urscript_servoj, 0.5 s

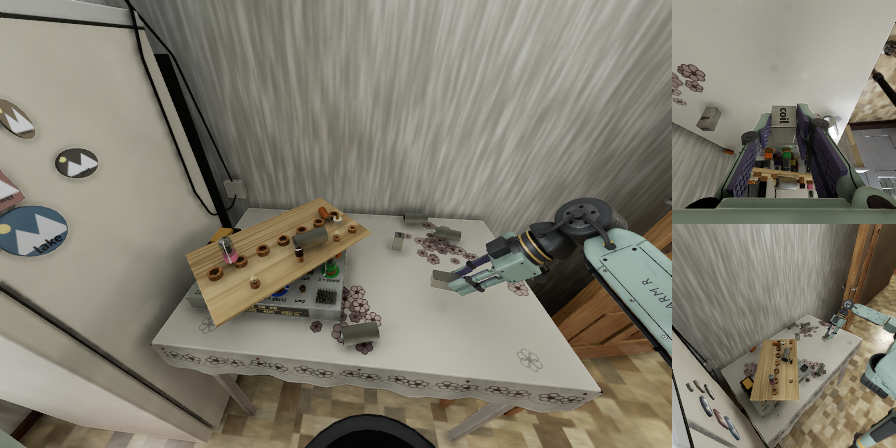R joints 81 94 -79 100 -54 88 109, 659 -133 130, 0 54 -84, -100 -4 -2, 31. Torso joints 573. Base. Head 20 38. Camera 237 30 565, 74 27 -62, 34 -94 0
servoj([1.4203, 1.6336, -1.3808, 1.7420, -0.9367, 1.5443, 1.9053])
rq_move(190)
set_torso([0.573])
set_base([0.000, 0.000, 0.0000])
set_head([0.3502, 0.6628])

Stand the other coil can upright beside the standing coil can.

servoj([1.3429, 1.7045, -1.4489, 1.7980, -1.1651, 1.5082, 1.7886])
rq_move(210)
set_base([0.000, 0.000, 0.0002])
